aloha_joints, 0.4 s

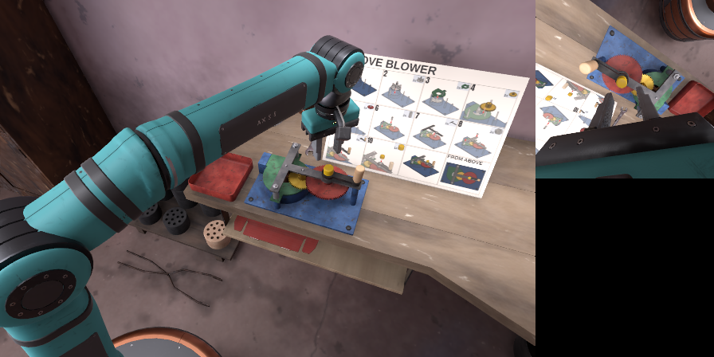R joints 9 8 89 0 84 -70, 730 -101 983, 0 1 -100, -87 49 0, 40. Camera 235 -382 1583, 45 44 -77, 63 -78 -7
[0.151, 0.132, 1.546, 0.005, 1.462, -1.214, 0.36]

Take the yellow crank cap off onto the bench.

[0.161, 0.141, 1.544, 0.003, 1.456, -1.237, 0.36]
